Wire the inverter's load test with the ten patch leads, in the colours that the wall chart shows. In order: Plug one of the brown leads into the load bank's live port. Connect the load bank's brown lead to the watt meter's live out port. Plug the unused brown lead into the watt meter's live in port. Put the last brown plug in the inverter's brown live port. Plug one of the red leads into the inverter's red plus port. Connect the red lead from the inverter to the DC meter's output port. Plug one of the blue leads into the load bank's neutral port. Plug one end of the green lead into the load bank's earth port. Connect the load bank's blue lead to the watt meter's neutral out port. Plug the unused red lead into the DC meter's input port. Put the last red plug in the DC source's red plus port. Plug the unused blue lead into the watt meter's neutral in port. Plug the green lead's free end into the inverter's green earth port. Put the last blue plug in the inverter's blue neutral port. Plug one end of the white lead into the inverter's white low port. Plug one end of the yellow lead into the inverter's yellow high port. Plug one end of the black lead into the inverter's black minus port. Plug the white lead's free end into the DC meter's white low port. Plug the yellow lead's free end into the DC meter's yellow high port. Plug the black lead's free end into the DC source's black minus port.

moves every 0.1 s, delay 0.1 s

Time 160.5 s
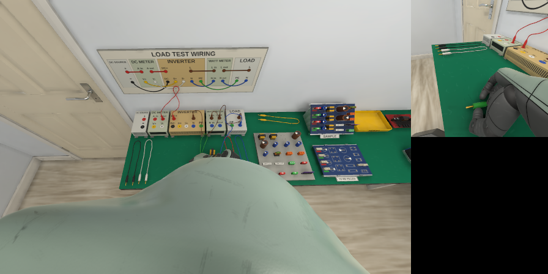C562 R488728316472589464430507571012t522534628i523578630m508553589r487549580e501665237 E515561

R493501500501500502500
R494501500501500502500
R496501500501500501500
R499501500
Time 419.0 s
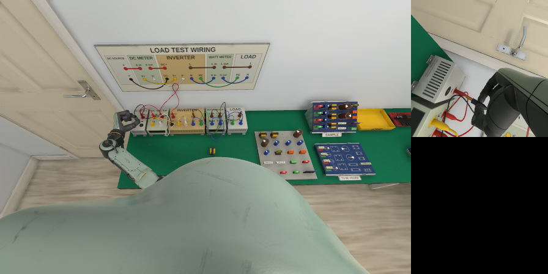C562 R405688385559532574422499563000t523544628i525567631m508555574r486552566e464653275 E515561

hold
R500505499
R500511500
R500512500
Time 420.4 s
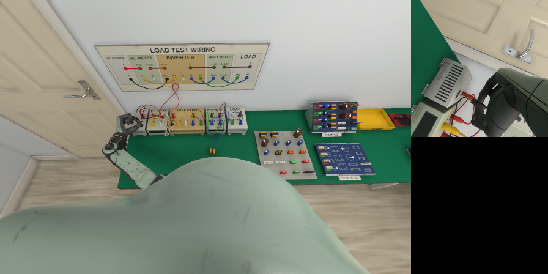C562 R405696385561525575422503563000t523544628i525567631m508555575r486552567e461651277 E515561

R500509500t502511494i501489493m500499501r500500501
R500506500t502509496i501491495
R501505500t502509495
R501504500
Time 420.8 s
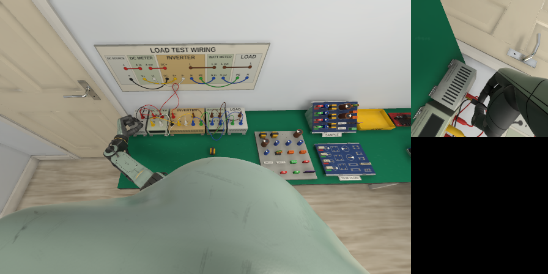C562 R405699385562524575422503563000t523544628i525567630m508554576r486552567e459649278 E515561

R500504500
R500504500
R500503500
R500501500
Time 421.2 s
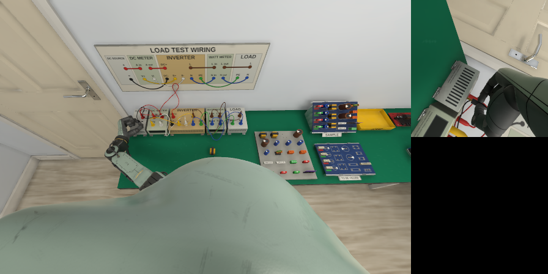C562 R405700385562524575422503563000t523544628i525567630m508554576r486552567e459649278 E515561

Rt502510495i502491494
R500501500t503512494i503488493
Rt503515492i503486491
Rt503517491i502484490
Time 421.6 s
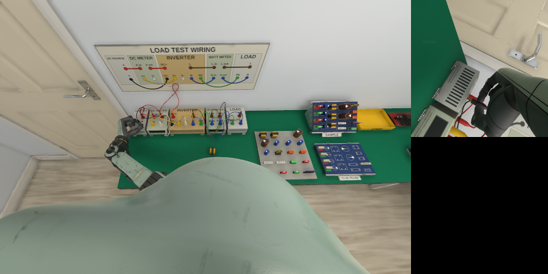C562 R405700385562524575422503563000t524544628i527567631m508554576r486552567e459649278 E515561

Rt503518490i502482488
Rt504519489i503481487
Rt504521488
Rt504519489i504482488
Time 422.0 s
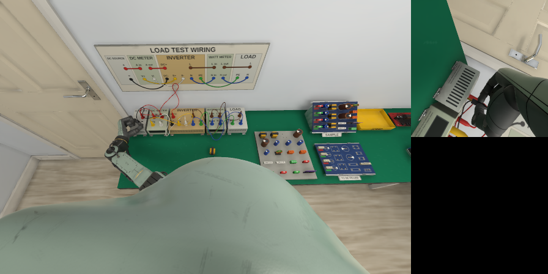C562 R405700385562524575422503563000t523544628i525567631m508554576r486552567e459649278 E515561

Rt503515492i503485491m500501499r500500499
Rt503517490i503483489
Rt504521487i505480486
R501501500t504524485i505478484m500500501
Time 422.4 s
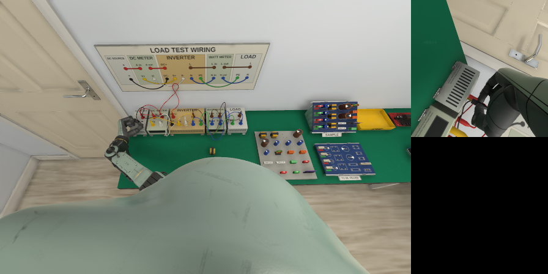C562 R405700385562524575422503563000t523544628i525567631m508555575r486552567e459649278 E515561

R501502499i505477484
R501503499r500500501
R501504500t505526484i506476483
R501506500
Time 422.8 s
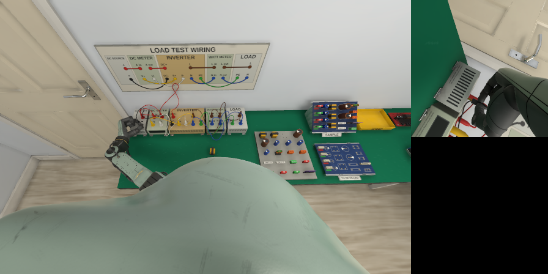C562 R405701385562524575422503563000t523545628i525567631m508555576r486552567e459649278 E515561

R502509499
R502509499
R502510498
R502512498
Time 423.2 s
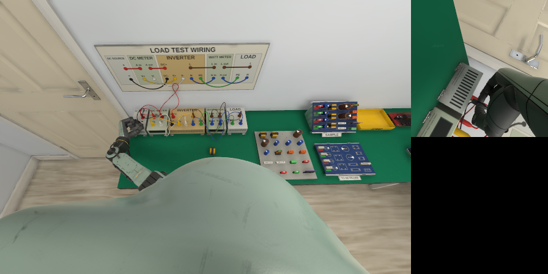C562 R405702385561524575422502563000t522545628i524567631m508555576r486552567e457648279 E515561

R502513498
R502513498t504525484i506475482
R502511498
hold
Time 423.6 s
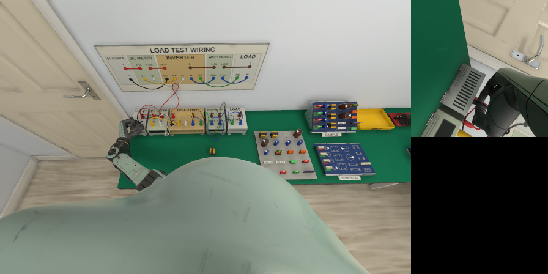C562 R404704385561524575422502563000t521545629i524568631m508555576r486552567e456647280 E515561

hold
R501504499500500499500t502514492i503485491
R500500500500500500500t500501499i500498499
R500500500t500499500i499500500
Ri499501500
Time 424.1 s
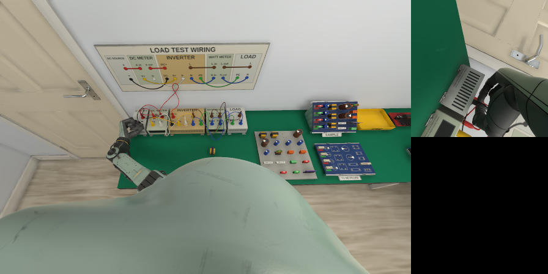C562 R405704385561524575422502563000t521544629i524568632m508555576r486552567e458648279 E515561

Rt500499500i500501500
Ri500501500
Rt500495500i499504500
Rt500498500i499503499m500499503r500499503
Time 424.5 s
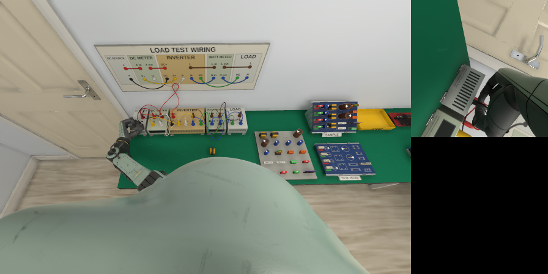C562 R405704385561524575422502563002t521541629i524571632m508555576r486552568e457648279 E515561

R498499498t500496500i499505499m500499505r500498504
R496497494t501494500i500505499m500498508r501497507
R492493489t501491501i499508500m500499508r501498507
R490488486t501490501i499509500m500500507r500499506
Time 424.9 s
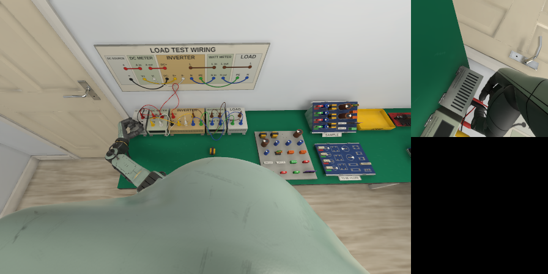C562 R402702381561524575422502563013t522533629i523579631m508552585r487549576e457648277 E515561

R490480486498500499500t500490501i499510500m500500505r500499504
R492475486495500499500t500490501i499509499
R498473488494500499500t500494500r500500502
R507472493492500499500t500497499
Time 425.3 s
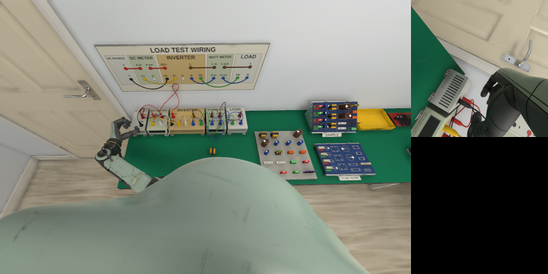C562 R400691375561529573422508562028t522523630i522589630m508552589r486548579e461652272 E515561

R514472497491500498500
R517472499490499498500
R524473501488499498500
R533474504487499498500
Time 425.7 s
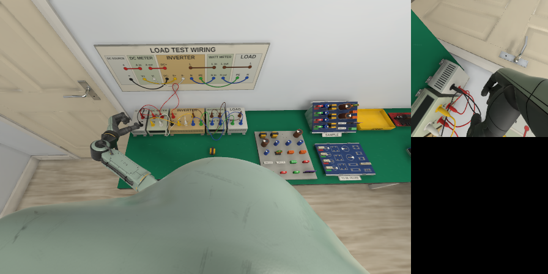C562 R408680375561538569421519559029t522523629i522590630m508552589r486549580e468655271 E515561

R539475507486500497500
R545477509485500497500
R548480511484500497500
R549483512484500497500
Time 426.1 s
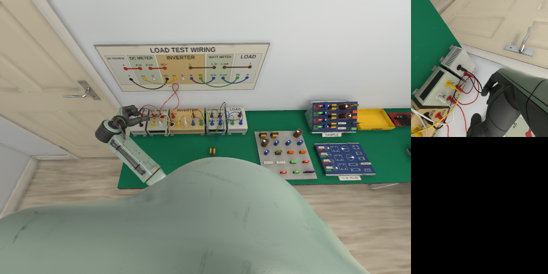C562 R426671378561551561421534551029t522523629i522590630m508552589r486549580e474656275 E515561

R549485512484500497500
R550486512483500497500
R551489513483500496500
R552491513484500496500
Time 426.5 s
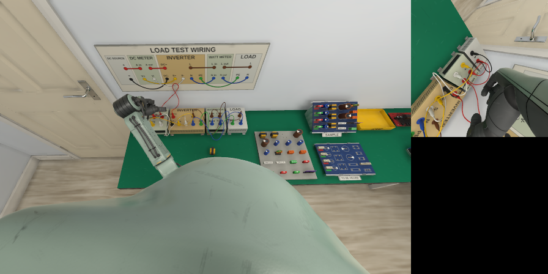C562 R448665382562562548422549538029t522523629i522590630m508552589r486549580e478654285 E515561

R552493513484500497500
R551493513483500497500
R547496512485500497500
R540498510487500498500
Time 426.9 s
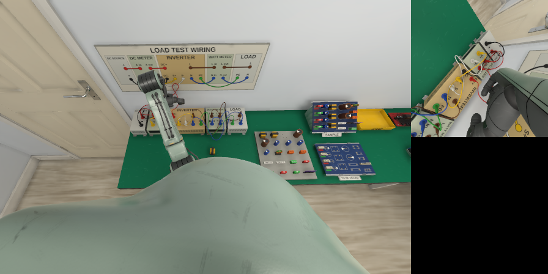C562 R472663387564570532423560522029t522523629i522590630m508552589r486549580e484649298 E515561

R530501507490500498500
R521503505493500498500
R512503503
R504501501499501500500
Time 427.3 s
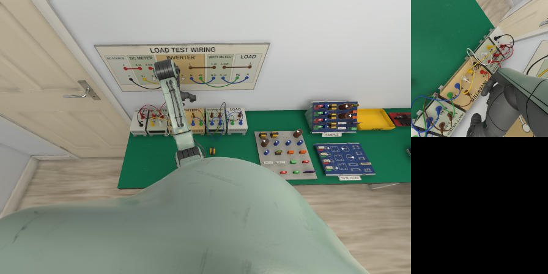C562 R481664389565571526424563516029t522523629i522590630m508552589r486549580e487646303 E515561

hold
hold
hold
hold
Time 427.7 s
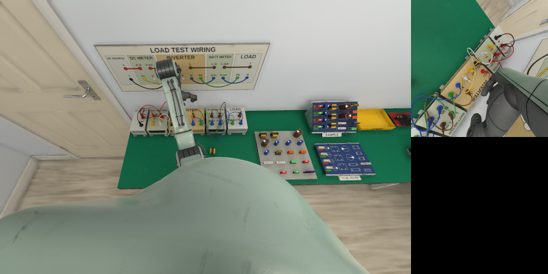C562 R481664389565571525424563517029t522523629i522590630m508552589r486549580e487646304 E515561

hold
hold
hold
hold
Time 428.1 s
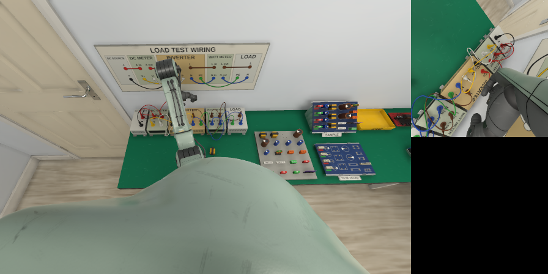C562 R481664389565571525424563517029t522523629i522590630m508552589r486549580e487646304 E515561

done
